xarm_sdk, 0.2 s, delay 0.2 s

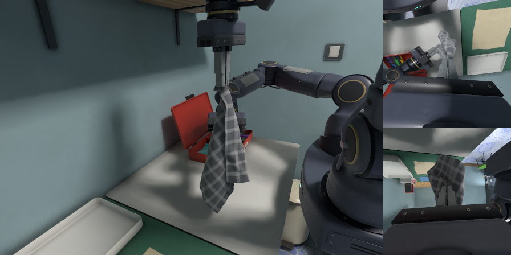R 373 133 182, -29 81 -50, -94 -34 0, 2. L 367 181 377, 0 -1 -100, 24 97 -1, 3. Base. Camera 190 631 451, 47 -81 -36, -87 -49 -4
right.set_servo_cartesian([372.7, 133.3, 181.6, 179.5, 59.9, -70.6])
right.set_gripper_position(15)
left.set_servo_cartesian([366.9, 181.0, 377.0, -179.6, 0.0, 165.8])
left.set_gripper_position(23)
base.move(0.0, 0.0, 0.0)

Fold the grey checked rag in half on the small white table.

right.set_servo_cartesian([372.7, 133.4, 183.7, 179.6, 59.9, -70.7])
right.set_gripper_position(0)
left.set_servo_cartesian([367.0, 181.2, 377.0, -179.7, 0.0, 165.8])
left.set_gripper_position(46)
base.move(0.0, -0.1, 0.0)
